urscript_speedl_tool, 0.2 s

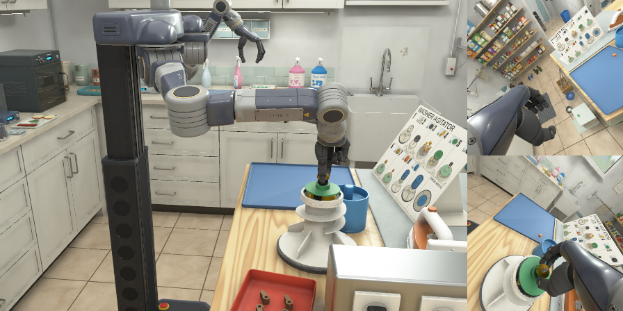R 225 414 1004, 0 100 -1, 30 1 95, 23, tips 15 29 124, 24 67 125, 7 67 125, -9 40 60, -21 39 54. L 69 229 1783, 0 100 0, -99 0 11, 40, tips 15 -19 124, 21 -74 125, 4 -75 125, -12 -75 122, -27 -77 109. Base. Camera 635, 0 34 94, 100 0 0

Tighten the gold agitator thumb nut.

speedl(in_tool([0.001, 0.002, 0.000, 0.02, 0.03, 1.94]), a=5) # right
rq_move(234) # right
set_thumb([0.000, 0.000, 0.000]) # right
set_index([0.000, 0.000, 0.000]) # right
set_middle([0.000, 0.000, 0.000]) # right
set_ring([-0.005, 0.004, -0.008]) # right
set_little([-0.001, 0.004, -0.006]) # right
speedl(in_tool([0.002, 0.000, -0.001, 0.00, 0.00, 0.00]), a=5) # left
rq_move(148) # left
set_thumb([0.000, 0.000, 0.000]) # left
set_index([0.000, 0.000, 0.000]) # left
set_middle([0.000, 0.000, 0.000]) # left
set_ring([0.000, 0.000, 0.000]) # left
set_little([0.000, 0.000, 0.000]) # left
set_base([0.000, 0.000, 0.00])
